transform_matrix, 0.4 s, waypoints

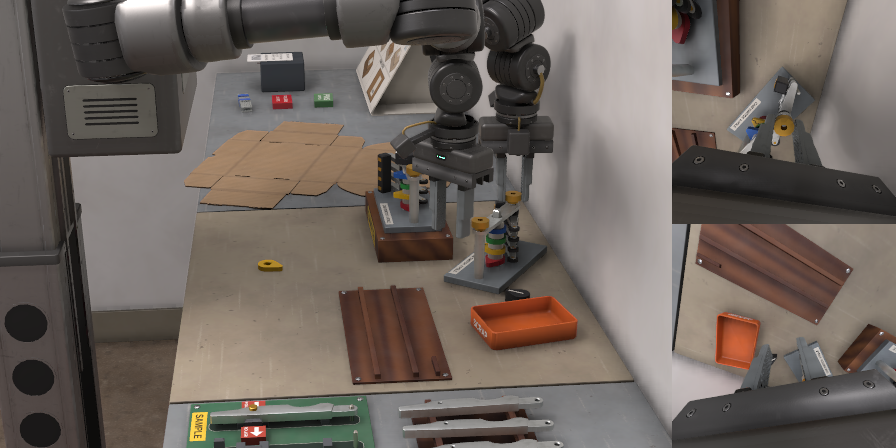R 502 -124 136, 0 0 -100, -64 77 0, 36. L 630 56 113, 0 0 -100, 100 -8 0, 25. Base. Camera 264 -1599 730, 5 93 -37, 100 -6 -2
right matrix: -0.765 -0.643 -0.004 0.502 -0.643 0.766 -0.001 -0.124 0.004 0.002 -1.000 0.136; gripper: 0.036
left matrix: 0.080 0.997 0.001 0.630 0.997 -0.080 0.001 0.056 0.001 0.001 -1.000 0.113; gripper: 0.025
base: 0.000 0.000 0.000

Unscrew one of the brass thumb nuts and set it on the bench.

right matrix: -0.766 -0.643 -0.004 0.502 -0.643 0.766 -0.001 -0.124 0.004 0.002 -1.000 0.136
left matrix: -0.659 0.753 0.001 0.630 0.753 0.659 0.001 0.056 0.000 0.001 -1.000 0.114; gripper: 0.016
